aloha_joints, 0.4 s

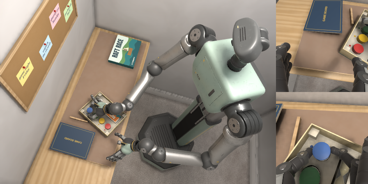R joints 29 10 -54 65 40 -63 127, 682 -179 50, 61 -38 -70, -44 -89 10, 35, tips 0 -28 145, 23 92 138, 0 24 146, -23 93 137. L joints 4 18 -19 103 -27 -51 120, 593 103 118, 64 -30 -71, -43 -90 -1, 126, tips 0 75 145, 23 -74 147, 0 -74 147, -23 -74 146. Torso joints 933. Base. Camera 707 359 1408, -24 -39 -89, -95 27 14
[0.078, 0.306, -0.340, 1.802, -0.476, -0.890, 2.095, 1.00, 0.000, 0.075, 0.145, 0.023, -0.074, 0.147, 0.000, -0.074, 0.147, -0.023, -0.074, 0.146, 0.500, 0.172, -0.950, 1.136, 0.691, -1.103, 2.220, 0.27, 0.000, -0.028, 0.145, 0.023, 0.092, 0.138, 0.000, 0.024, 0.146, -0.023, 0.093, 0.137, 0.933, 0.000, 0.000, 0.000]

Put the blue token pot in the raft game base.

[0.078, 0.306, -0.340, 1.802, -0.476, -0.890, 2.095, 1.00, 0.000, 0.076, 0.145, 0.023, -0.074, 0.146, 0.000, -0.074, 0.147, -0.023, -0.074, 0.146, 0.500, 0.172, -0.951, 1.136, 0.692, -1.103, 2.220, 0.31, 0.000, -0.030, 0.145, 0.023, 0.095, 0.137, 0.000, 0.027, 0.146, -0.023, 0.093, 0.136, 0.933, 0.000, 0.000, 0.000]
